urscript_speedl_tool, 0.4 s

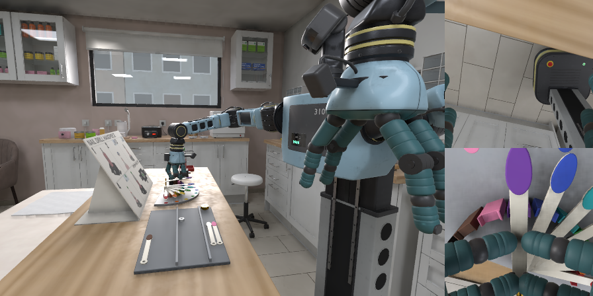R -202 284 997, -5 100 -3, 52 0 -85, 2, tips 19 -9 109, 19 10 109, -19 6 108, -19 -6 108. L 157 80 250, 0 100 0, -42 0 91, 112, tips 19 66 131, 19 -66 131, -19 -66 131, -19 66 131. Base. Camera 336, 0 13 99, 100 -1 0

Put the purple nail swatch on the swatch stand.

speedl(in_tool([0.001, 0.001, 0.024, 0.00, 0.00, 0.00]), a=5) # right
rq_move(255) # right
set_thumb([0.000, 0.000, 0.000]) # right
set_index([0.000, 0.000, 0.000]) # right
set_middle([0.000, 0.000, 0.000]) # right
set_ring([0.000, 0.000, 0.000]) # right
speedl(in_tool([0.000, 0.000, 0.000, 0.00, 0.00, 0.00]), a=5) # left
rq_move(0) # left
set_thumb([0.000, 0.000, 0.000]) # left
set_index([0.000, 0.000, 0.000]) # left
set_middle([0.000, 0.000, 0.000]) # left
set_ring([0.000, 0.000, 0.000]) # left
set_base([0.000, 0.000, 0.000])
